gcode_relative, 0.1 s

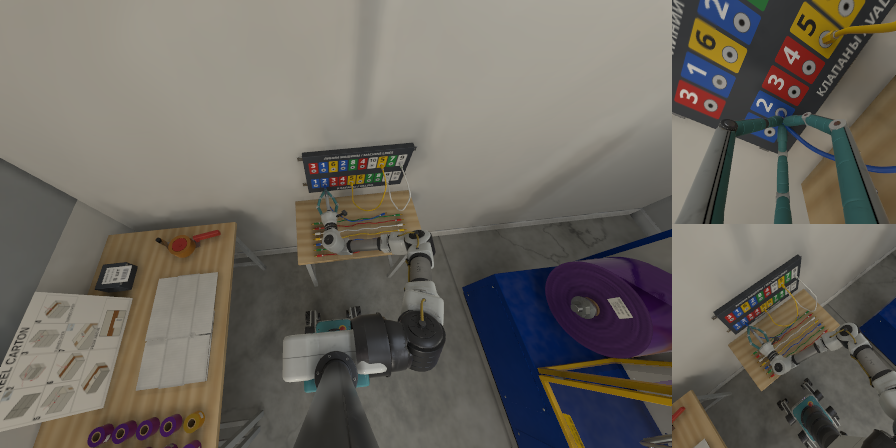R 709 -15 168, 99 5 -10, -10 -1 -100, 2, tips 0 -8 199, 6 2 196, -7 1 196. Base. Camera 39 -12 1136, 45 -4 -89, -9 -100 0

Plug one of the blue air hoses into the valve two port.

G91 G1 X-5.7 Y0.0 Z0.2 A0.0 B0.0 C0.0 S9.1
